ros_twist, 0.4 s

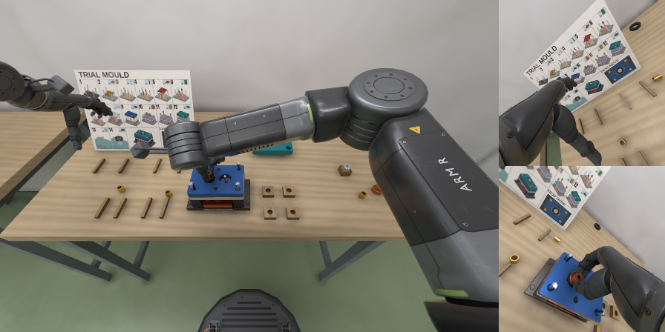R 432 121 124, 2 0 -100, 100 1 2, 15, tips 15 31 124, 23 62 125, 6 60 125, -10 43 56, -22 42 51. L 520 441 204, 1 0 -100, -100 -1 -1, 96, tips 15 31 112, 21 -123 112, 4 -124 113, -13 -124 110, -29 -120 89. Base. Head 0 46. Camera 91 3 527, 67 0 -74, 0 -100 0

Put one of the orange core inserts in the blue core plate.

right_twist: {linear: {x: 0.001, y: -0.001, z: -0.030}, angular: {x: 0.00, y: 0.00, z: 0.00}}
right_gripper: {position: 0.000}
right_thumb: {thumb_x: 0.000, thumb_y: 0.000, thumb_z: 0.000}
right_index: {index_x: 0.000, index_y: 0.000, index_z: 0.000}
right_middle: {middle_x: 0.000, middle_y: 0.000, middle_z: 0.000}
right_ring: {ring_x: 0.000, ring_y: 0.000, ring_z: 0.000}
right_little: {little_x: 0.000, little_y: 0.000, little_z: 0.000}
left_twist: {linear: {x: 0.000, y: 0.000, z: 0.000}, angular: {x: 0.00, y: 0.00, z: 0.00}}
left_gripper: {position: 0.096}
left_thumb: {thumb_x: 0.000, thumb_y: 0.000, thumb_z: 0.000}
left_index: {index_x: 0.000, index_y: 0.000, index_z: 0.000}
left_middle: {middle_x: 0.000, middle_y: 0.000, middle_z: 0.000}
left_ring: {ring_x: 0.000, ring_y: 0.000, ring_z: 0.000}
left_little: {little_x: 0.000, little_y: 0.000, little_z: 0.000}
cmd_vel: {linear: {x: 0.000, y: 0.000}, angular: {z: 0.000}}
head: {pan: 0.00, tilt: 0.00}
